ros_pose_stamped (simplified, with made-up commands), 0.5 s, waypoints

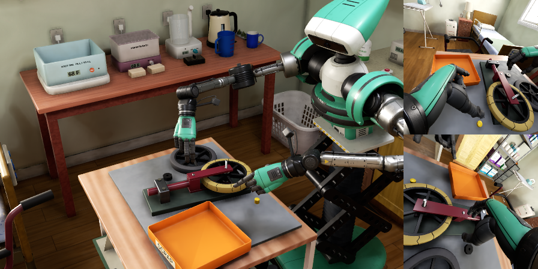R 641 -8 150, 0 1 -100, 38 93 1, 49, tips 14 15 125, 24 79 126, 6 79 126, -10 40 66, -22 39 59. L 512 222 164, 21 -71 -67, -96 -28 0, 70, tips 15 12 123, 15 -102 125, 6 -44 74, -10 -40 66, -22 -39 59. Base. Camera 1032 1345 1053, -26 -82 -50, -95 32 -2
right_pose: {position: {x: 0.6406, y: -0.0085, z: 0.1497}, orientation: {x: 0.192, y: 0.981, z: 0.005, w: 0.000}}
right_gripper: {position: 0.0491}
right_thumb: {thumb_x: 0.0144, thumb_y: 0.0149, thumb_z: 0.1246}
right_index: {index_x: 0.0241, index_y: 0.0792, index_z: 0.1260}
right_middle: {middle_x: 0.0065, middle_y: 0.0788, middle_z: 0.1257}
right_ring: {ring_x: -0.0098, ring_y: 0.0402, ring_z: 0.0658}
right_little: {little_x: -0.0216, little_y: 0.0389, little_z: 0.0593}
left_pose: {position: {x: 0.5122, y: 0.2222, z: 0.1643}, orientation: {x: 0.730, y: -0.551, z: 0.324, w: 0.243}}
left_gripper: {position: 0.0701}
left_thumb: {thumb_x: 0.0152, thumb_y: 0.0122, thumb_z: 0.1227}
left_index: {index_x: 0.0154, index_y: -0.1023, index_z: 0.1248}
left_middle: {middle_x: 0.0062, middle_y: -0.0436, middle_z: 0.0741}
left_ring: {ring_x: -0.0098, ring_y: -0.0402, ring_z: 0.0659}
left_little: {little_x: -0.0215, little_y: -0.0393, little_z: 0.0593}
base: {forward: 0.0000, left: 0.0000, turn_left: 0.000}

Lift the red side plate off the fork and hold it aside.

right_pose: {position: {x: 0.5923, y: 0.0353, z: 0.1467}, orientation: {x: 0.011, y: 1.000, z: 0.004, w: 0.000}}
right_gripper: {position: 0.0495}
right_thumb: {thumb_x: 0.0145, thumb_y: 0.0146, thumb_z: 0.1246}
right_index: {index_x: 0.0241, index_y: 0.0794, index_z: 0.1260}
right_middle: {middle_x: 0.0064, middle_y: 0.0789, middle_z: 0.1257}
right_ring: {ring_x: -0.0099, ring_y: 0.0400, ring_z: 0.0651}
right_little: {little_x: -0.0209, little_y: 0.0397, little_z: 0.0585}
left_pose: {position: {x: 0.5121, y: 0.2224, z: 0.1643}, orientation: {x: 0.730, y: -0.551, z: 0.324, w: 0.243}}
left_gripper: {position: 0.0704}
left_thumb: {thumb_x: 0.0151, thumb_y: 0.0123, thumb_z: 0.1226}
left_index: {index_x: 0.0155, index_y: -0.1052, index_z: 0.1230}
left_middle: {middle_x: 0.0063, middle_y: -0.0436, middle_z: 0.0742}
left_ring: {ring_x: -0.0099, ring_y: -0.0401, ring_z: 0.0653}
left_little: {little_x: -0.0213, little_y: -0.0394, little_z: 0.0594}
base: {forward: -0.0002, left: -0.0001, turn_left: 0.000}
